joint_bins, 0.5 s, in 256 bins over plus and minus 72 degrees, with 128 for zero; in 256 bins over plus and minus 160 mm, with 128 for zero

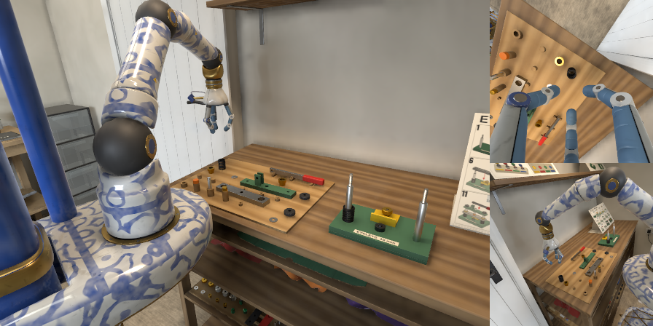R joints -44 41 -12 74 9 66 18, 505 332 179, 0 1 -100, 97 23 0, 42, tips 0 -29 147, 25 14 147, -25 15 146. Torso joints 535. Base. Camera -104 -559 464, 59 72 -38, 76 -65 -6

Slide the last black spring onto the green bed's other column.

130 140 131 135 129 110 124 75 128 128 128 128 128 128 128 128 128 128 128 128 128
